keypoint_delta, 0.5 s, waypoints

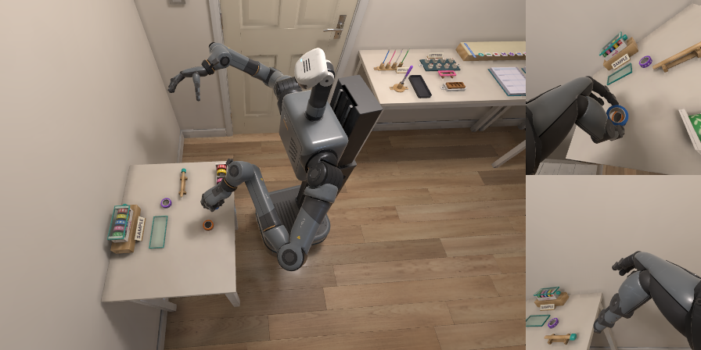R -308 818 880, -29 61 -74, -96 -21 20, 96, tips 17 -13 122, 29 106 123, 6 107 125, -18 107 121. L -172 1016 452, -7 99 -13, 89 13 45, 23, tips 15 -18 123, 26 -72 125, 6 -45 64, -13 -42 57. Base. Camera 1105, 3 86 51, 100 -3 0

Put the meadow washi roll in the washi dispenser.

R500500500500500501500500500 L498502590503485433526487452t504485498i499516496m500500500r500499500 B500500500
